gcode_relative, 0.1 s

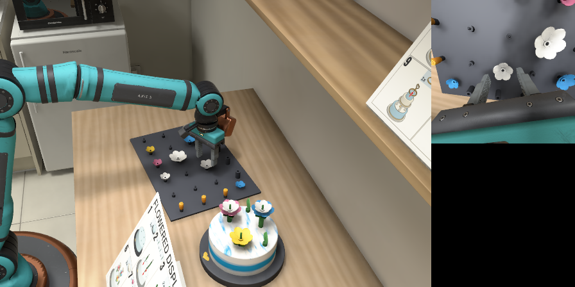R 740 174 59, 0 0 -100, -69 73 0, 54. Camera 670 -948 982, 7 79 -61, 100 -8 1

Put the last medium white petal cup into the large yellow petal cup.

G91 G1 X0.1 Y-0.1 Z-4.7 A0.0 B0.0 C0.0 S51.2
